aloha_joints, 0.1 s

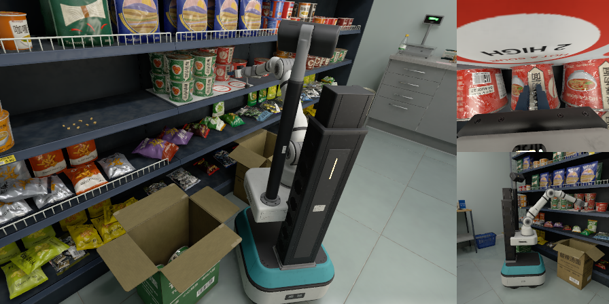R joints -7 35 77 98 31 72, 844 204 886, 76 60 -26, -62 78 0, 13. Torso joints 176. Base. Camera -870 520 1330, 84 -17 -52, -16 -98 8
[-0.114, 0.617, 1.343, 1.705, 0.539, 1.252, 0.12, 0.176, 0.000, 0.000, 0.000]

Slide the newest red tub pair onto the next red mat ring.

[-0.111, 0.611, 1.351, 1.708, 0.542, 1.247, 0.15, 0.176, 0.000, 0.000, 0.000]
